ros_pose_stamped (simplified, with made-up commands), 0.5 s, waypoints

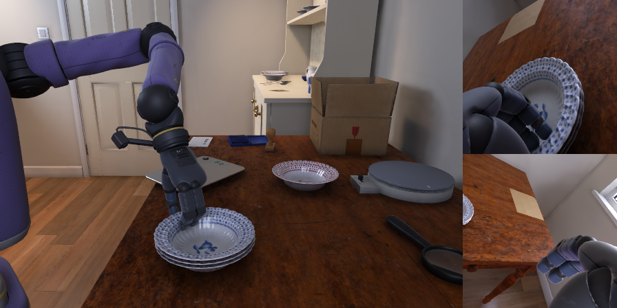R 407 73 291, 0 0 -100, 100 0 0, 83, tips 17 -11 104, 26 92 107, 7 92 107. L 566 357 51, -6 1 -100, -100 6 6, 28, tips 17 -17 106, 26 -61 107, 7 -61 107. Camera 1003 60 331, -69 66 -31, 69 72 0
right_pose: {position: {x: 0.4073, y: 0.0735, z: 0.2908}, orientation: {x: -0.707, y: -0.707, z: 0.002, w: 0.000}}
right_gripper: {position: 0.0826}
right_thumb: {thumb_x: 0.0167, thumb_y: -0.0108, thumb_z: 0.1042}
right_index: {index_x: 0.0263, index_y: 0.0917, index_z: 0.1066}
right_middle: {middle_x: 0.0072, middle_y: 0.0917, middle_z: 0.1066}
left_pose: {position: {x: 0.5664, y: 0.3569, z: 0.0509}, orientation: {x: 0.685, y: -0.728, z: -0.024, w: 0.021}}
left_gripper: {position: 0.0277}
left_thumb: {thumb_x: 0.0169, thumb_y: -0.0174, thumb_z: 0.1058}
left_index: {index_x: 0.0263, index_y: -0.0607, index_z: 0.1071}
left_middle: {middle_x: 0.0072, middle_y: -0.0607, middle_z: 0.1071}

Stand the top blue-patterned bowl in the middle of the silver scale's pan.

right_pose: {position: {x: 0.4071, y: 0.0734, z: 0.2908}, orientation: {x: -0.707, y: -0.707, z: 0.001, w: 0.000}}
left_pose: {position: {x: 0.5658, y: 0.3569, z: 0.0506}, orientation: {x: 0.685, y: -0.728, z: -0.025, w: 0.021}}
left_gripper: {position: 0.0000}
left_thumb: {thumb_x: 0.0186, thumb_y: -0.0398, thumb_z: 0.0999}
left_index: {index_x: 0.0263, index_y: -0.0469, index_z: 0.1018}
left_middle: {middle_x: 0.0072, middle_y: -0.0524, middle_z: 0.1043}
